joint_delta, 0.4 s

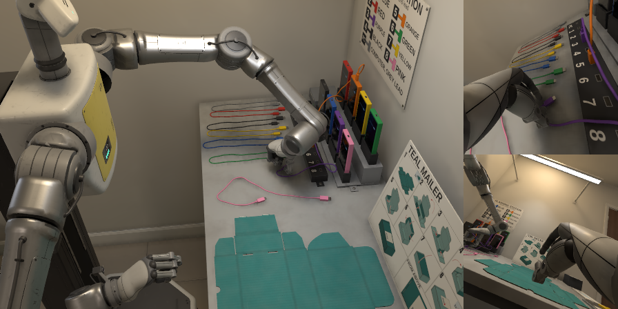R joints -14 68 -70 120 -111 -75 145, 280 -238 94, 84 31 -45, 47 -1 88, 9, tips 17 33 122, 18 68 124, 7 47 81, -11 44 71. L joints 82 27 -110 59 -86 90 -14, 618 184 12, 4 2 -100, 46 -89 0, 7, tips 17 -34 123, 18 -68 124, 7 -47 80, -11 -44 71. Torso joints 800. Base. Camera 399 -912 1025, 3 76 -65, 100 -8 -4

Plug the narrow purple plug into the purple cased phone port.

R502500501500502502499500t500500500i500500500m500500500r500500500 L481482495466491488490499t500501500i500500500m500500499r500500500 B500500500
